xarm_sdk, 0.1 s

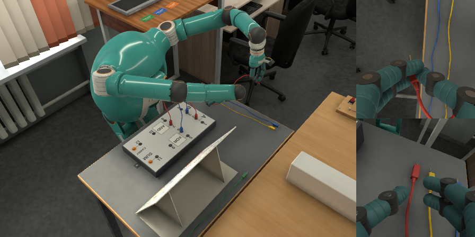R 359 150 50, -77 19 -61, -5 93 35, 17, tips 0 -17 145, 12 17 146, -12 16 146. L 568 249 186, 11 6 -99, -17 -98 -8, 0, tips 0 9 145, 12 1 143, -12 -12 147. Base. Camera 951 -895 1109, -43 56 -71, 82 56 -5
right.set_servo_cartesian([359.4, 150.0, 49.8, 150.1, -45.0, -155.0])
right.set_gripper_position(113)
right.move_thumb(0.0, -17.2, 145.4)
right.move_index(11.5, 16.7, 146.3)
right.move_middle(-11.5, 16.4, 146.3)
left.set_servo_cartesian([568.2, 248.9, 185.8, -175.4, -5.5, -10.2])
left.set_gripper_position(0)
left.move_thumb(0.0, 8.5, 144.9)
left.move_index(11.5, 1.0, 142.7)
left.move_middle(-11.5, -12.0, 147.4)
base.move(0.0, 0.0, 0.0)

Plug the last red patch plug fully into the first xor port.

right.set_servo_cartesian([355.4, 150.5, 48.8, 150.1, -45.0, -154.7])
right.set_gripper_position(116)
right.move_thumb(0.0, -16.6, 144.9)
right.move_index(11.5, 16.8, 146.2)
right.move_middle(-11.5, 16.5, 146.2)
left.move_thumb(0.0, -1.5, 140.7)
left.move_index(11.5, 1.9, 142.2)
left.move_middle(-11.5, 5.1, 140.2)
base.move(-0.1, -0.1, 0.0)
